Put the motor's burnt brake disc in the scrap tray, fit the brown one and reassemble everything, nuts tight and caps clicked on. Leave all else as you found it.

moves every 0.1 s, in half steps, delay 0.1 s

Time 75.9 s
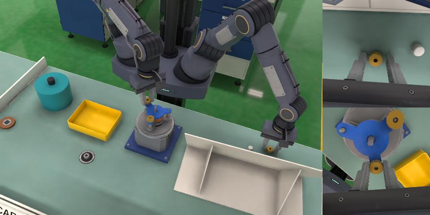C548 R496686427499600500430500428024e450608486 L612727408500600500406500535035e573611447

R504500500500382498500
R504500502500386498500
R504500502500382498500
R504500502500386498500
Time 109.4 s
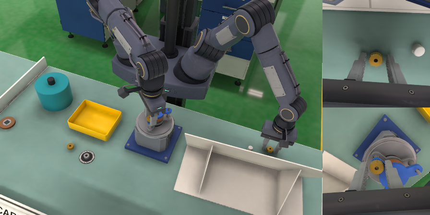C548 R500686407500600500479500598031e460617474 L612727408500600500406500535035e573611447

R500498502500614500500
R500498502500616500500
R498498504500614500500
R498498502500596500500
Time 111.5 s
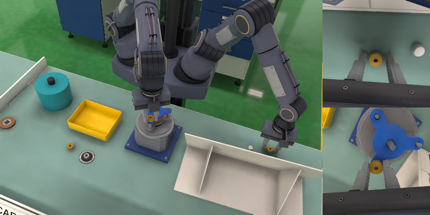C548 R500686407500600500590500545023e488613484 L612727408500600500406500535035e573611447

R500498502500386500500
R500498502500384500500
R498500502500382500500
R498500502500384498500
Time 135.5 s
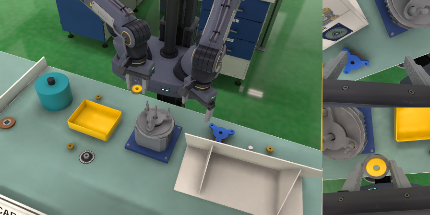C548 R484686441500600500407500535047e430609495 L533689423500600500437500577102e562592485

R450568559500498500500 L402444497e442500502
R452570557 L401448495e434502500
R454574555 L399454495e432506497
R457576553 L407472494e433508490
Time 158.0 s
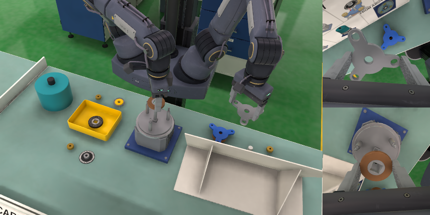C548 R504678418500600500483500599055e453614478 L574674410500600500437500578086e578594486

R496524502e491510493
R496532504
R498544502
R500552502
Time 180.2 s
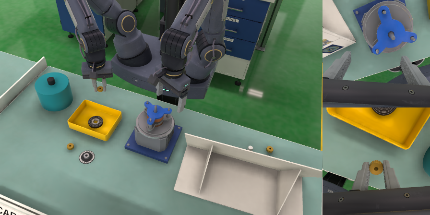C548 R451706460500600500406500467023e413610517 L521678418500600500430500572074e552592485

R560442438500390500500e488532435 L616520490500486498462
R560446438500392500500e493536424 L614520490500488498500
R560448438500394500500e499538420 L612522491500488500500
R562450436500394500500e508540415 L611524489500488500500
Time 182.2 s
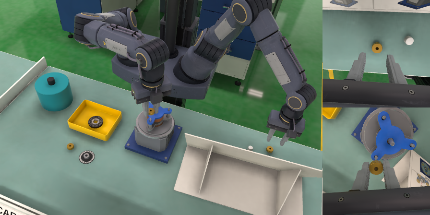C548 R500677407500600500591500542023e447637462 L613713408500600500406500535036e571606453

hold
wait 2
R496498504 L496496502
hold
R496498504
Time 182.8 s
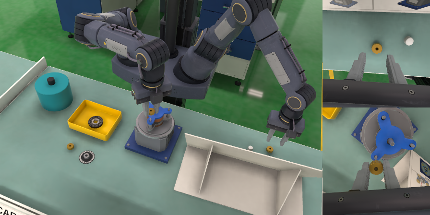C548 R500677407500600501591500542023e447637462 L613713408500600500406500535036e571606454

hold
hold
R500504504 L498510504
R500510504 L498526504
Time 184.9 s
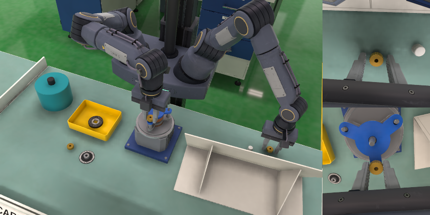C548 R500686407500600500582500442023e445635463 L612727408500600500406500535036e573612446

R498504504500618500500
R498504504502618500500
R500504504502618500500e510488505
R500504504502616500500
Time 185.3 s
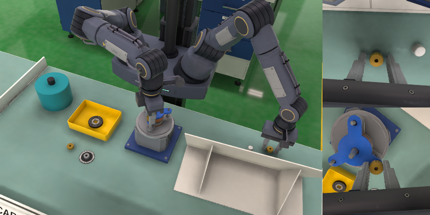C548 R500686407500600500511500401023e446632465 L613727408500600500406500535036e573612446

R500504504502616500500
R500504504502618500500e510488505
R500504504502618500500
R498504504502618500500
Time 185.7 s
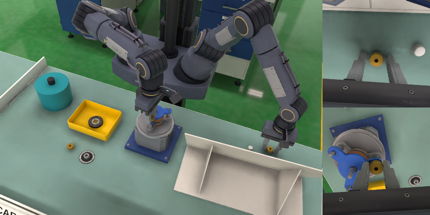C548 R500686407500600500434500425023e448629467 L612727408500600500406500535036e573612446

R498504504502616500500e510488505
R500504504502616500500
R500504502502616500500
R500502502500616500500e512488505
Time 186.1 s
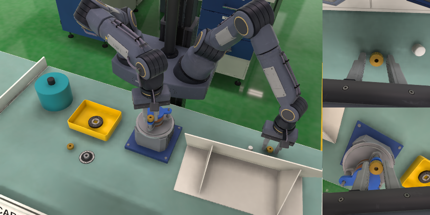C548 R500686407500600500400500499023e451625468 L613727408500600500406500535036e573612446

R500502502500618500500
R498502502500616500500
R498502502500618500500
R498502502500616500500
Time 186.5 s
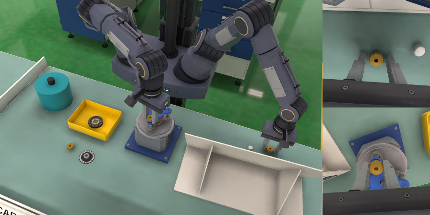C548 R500686407500600500433500574023e453622471 L613727408500600500406500535036e573612446

R498502504500616500500e515490507
R500502504500618500500
R500502504500618500500
R500502504500616500500
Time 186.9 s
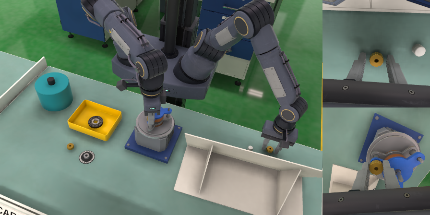C548 R500686407500600500508500600023e457619473 L612727408500600500406500535036e573612446

R498502504500614500500e518490505
R498502504500586500500
R498502504500558500500
R500504504502542500500e526492506
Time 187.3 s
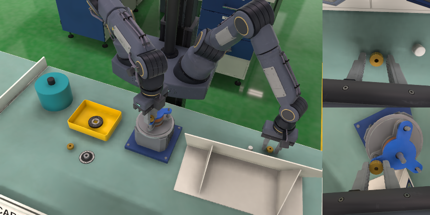C548 R500686407500600500571500571023e460617474 L613727408500600500406500535036e573612446

R500504504502538500500e557480518
R500504504502540502500e584476528
R500504504500538502510e590484530
R498502504500524500508e559494518
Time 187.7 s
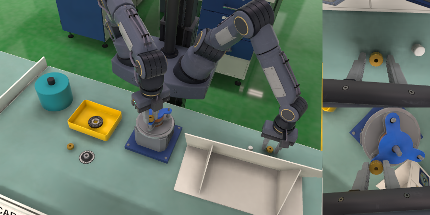C548 R500686407500600501588500548023e474612480 L613727408500600500406500535036e573612446

hold
R498502502
R500498502498492502500
R500498502498456500500
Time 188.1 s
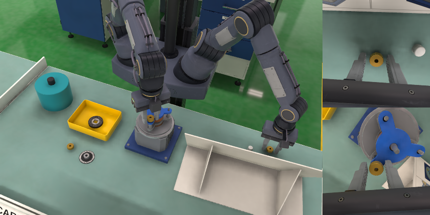C548 R500686407500600501591499542031e477612481 L612727408500600500406500535036e573612446

R500498504500416500500
R496498502500396500500
R498498502500392500500
R498498502500392500500
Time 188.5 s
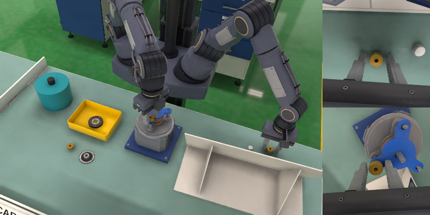C548 R500686407500600500551500586031e472612479 L613727408500600500406500535036e573612446

R500498504500392500500
R498498504500392498500
R498498502500390498500
R498498502500390500500
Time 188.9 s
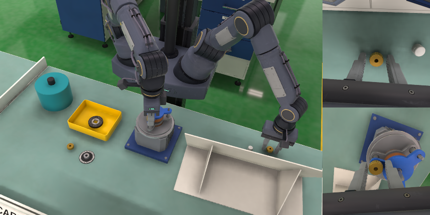C548 R500686407500600500476500597031e467613478 L613727408500600500406500535036e573612446

R500500502500392500500
R500500502500392500500
R498498502500392500500
R498498504500392500500e475512488
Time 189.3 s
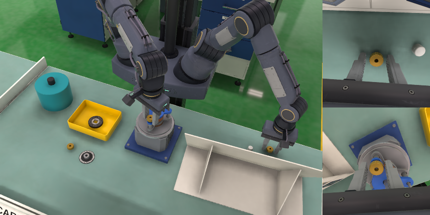C548 R500686407500600500414500552031e464615476 L613727408500600500406500535036e573612446

R498498504500390500500
R498500502500392500500
R500500502500392500500
R498500502500392500500
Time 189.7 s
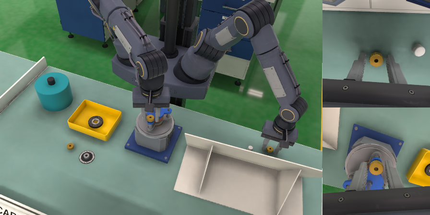C548 R500686407500600500403500475031e459617474 L612727408500600500406500535036e573612446

R498498502500392500500
R498498504500390500500
R500498504500392498500
R498500504500390500500e479520485
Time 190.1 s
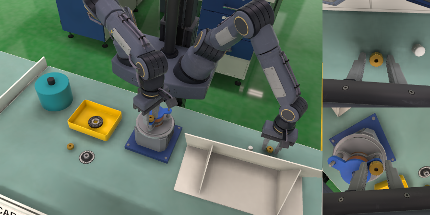C548 R500686407500600500440500420031e456619472 L613727408500600500406500535036e573612446

R498498502500392500500
R500498502500390500500
R500498502500390500500
R500500502500390500500
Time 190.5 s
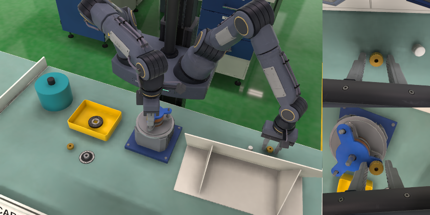C548 R500686407500600500525501403031e452623469 L612727408500600500406500535036e573612446

R498500502500392498500
R498498504500392498500
R498498504498392500500
R498498502498394500500
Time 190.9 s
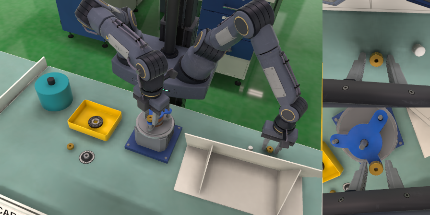C548 R500686407500600500587500450031e449626468 L612727408500600500406500535036e573612446

R500498502500400500500e489522487
R498500502500436500500
R498500502500476500500
hold
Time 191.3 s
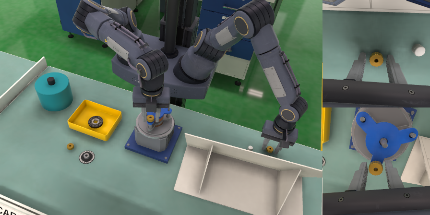C548 R500686407500600500600500503031e448629466 L613727408500600500406500535036e573612446

R500498504500500500469 L498498502500498498464
hold
L498498502500500500500
hold
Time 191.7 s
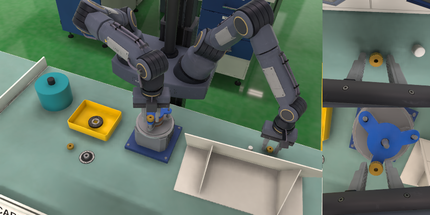C548 R500686407500600500600500505027e448629466 L612727408500600500406500534026e572612446

hold
hold
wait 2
R500498502500544500500
R500498502500590500500
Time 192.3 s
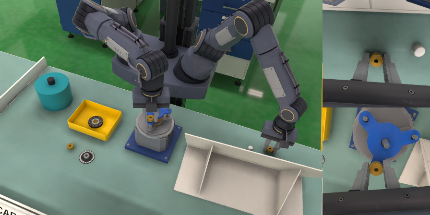C548 R500686407500600500600500495024e448628466 L612727408500600500406500535023e572612446

R500498502500610500500
R498498502500612500500
R498498502498612500500
R498498502498610500500
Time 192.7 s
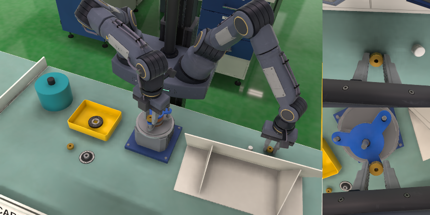C548 R500686407500600500566500425024e451624469 L612727408500600500406500535023e572612446

R498498502500610500500e513490507
R498498502500610500500
R498498502500610500500
R498498502500610500500
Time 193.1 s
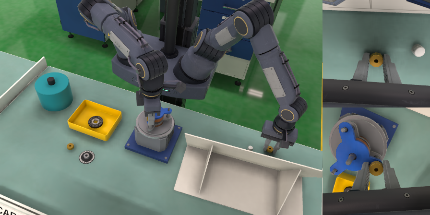C548 R500686407500600500492500400024e454622471 L612727408500600500406500535023e572612446

R498498504500612500500
R498498504500610500500
R498498504500612500500e514492505
R498498504500612500500
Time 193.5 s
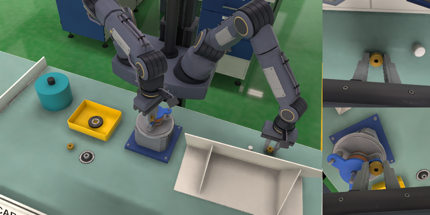C548 R500687407500600500423500437024e457619473 L612727408500600500406500535023e572612446

R498498504500612500500
R498496504500612500500
R498496504500610500500
R498496504500610500500
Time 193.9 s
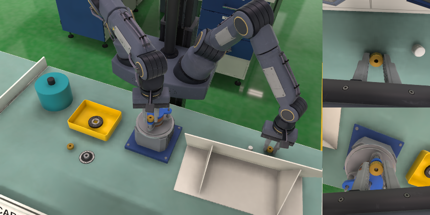C548 R500687407500600500401500511024e461616475 L612727408500600500406500535023e572612446

R500496504500612500500
R500496504502612500500
R500496504500610500500
R500496504500610500500
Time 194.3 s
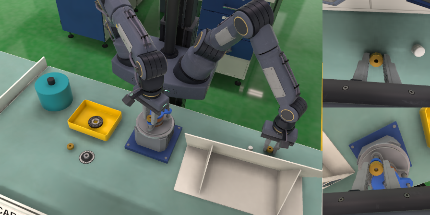C548 R499687407500600500439500579024e466614477 L612727408500600500406500535023e572612446

R500496504500612500500
R500496504500612500500e520496505
R500496504500612500500
R500496504500610500500
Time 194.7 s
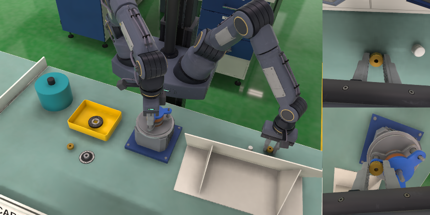C548 R499687407500600500515500599024e470613479 L612727408500600500406500535023e572612446

R500496504500612500500
R500496502500606500500
R500496502500584500500
R500496502500560500500
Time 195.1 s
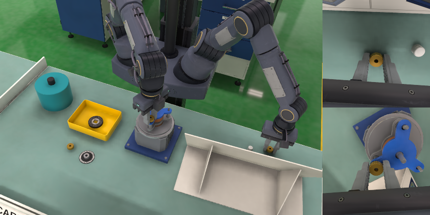C548 R499687407500600500578500563024e476612480 L612727408500600500406500535023e572612446

R500496502500546500500
R500496502500544500500e530502506
R500498504500542500500e563506514
R500498502500540500500e587514516
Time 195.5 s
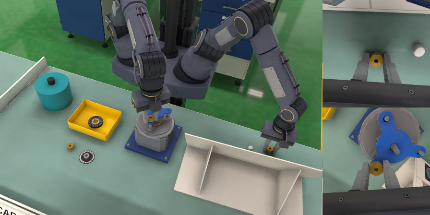C548 R500687407500600500594500535024e483612482 L612727408500600500406500535023e572612446

R498498502500536500500e593526514
R498498502500534500500e593536510
R498498502500534500500e593550506
R498498502500534502500e592566500
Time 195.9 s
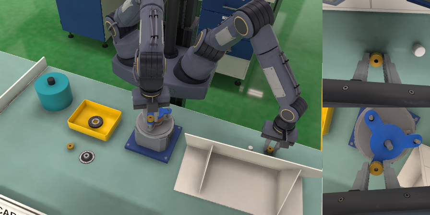C548 R500687407501600500600499509024e502619485 L612727408500600500406500535023e572612446

R496498502500532502500e590586490
R498496502500526502510e573586487
R500496502498514502507
hold
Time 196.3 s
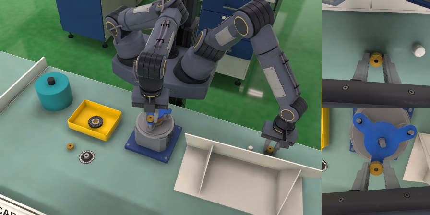C548 R500687407501600501600499492024e515631484 L612727408500600500406500535023e572612446

hold
hold
hold
R496500502500480500500
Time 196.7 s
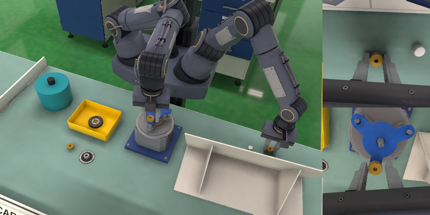C548 R500686407500600500600500492031e516633484 L612727408500600500406500535023e572612446

R496500502500436500500e494496498
R496500502500400500500
R498500502500386500500
R500496504500382500500e486482501
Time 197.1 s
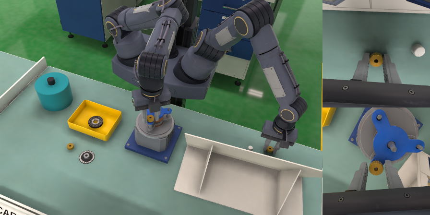C548 R500686407500600500586500551031e514630484 L612727408500600500406500535023e572612446

R498498504500386500500
R500498504500384500500
R498498502500384500500e482482499
R498498502500384498500
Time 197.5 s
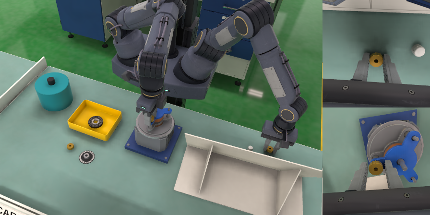C548 R500686407500600500521500598031e511626485 L612727408500600500406500535023e572612446

R498498502500384498500
R498498502500384500500e482484499
R500498502500386500500
R500498502500384500500
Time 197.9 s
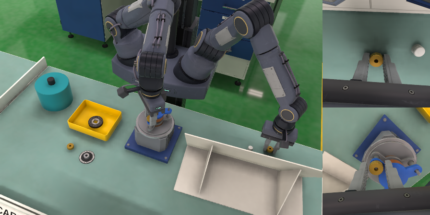C548 R500686407500600500441500581031e506622485 L612727408500600500406500535023e572612446

R498498504500384500500e478484499
R498498504500382500500
R498498502500384500500
R498498502500384500500e474486498
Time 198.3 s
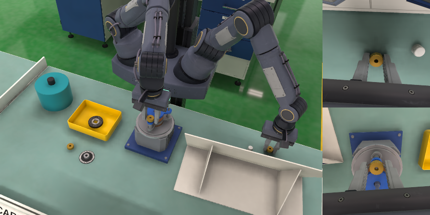C548 R500686407500600500400500510031e501618485 L612727408500600500406500535023e572612446

R498498502500386500500
R498498504500382498500e476488498
R498498504500384498500
R498500502500384500500
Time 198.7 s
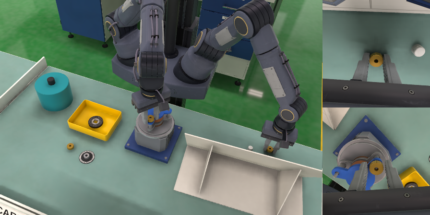C548 R500686407500600500426501433031e496615485 L612727408500600500406500535023e572612446

R500498502498384500500
R500498502498386500500e474492496
R498498504500384500500
R498498502500384500500
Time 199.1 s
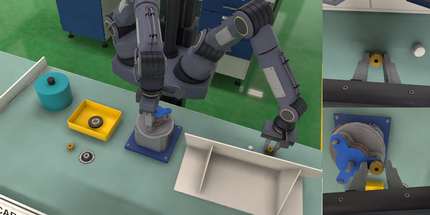C548 R500686407500600500501500400031e489613484 L612727408500600500406500535023e572612446

R498498502500386500500e476496494
R500498502500384500500
R500498504500384500500
R498498502500384498500
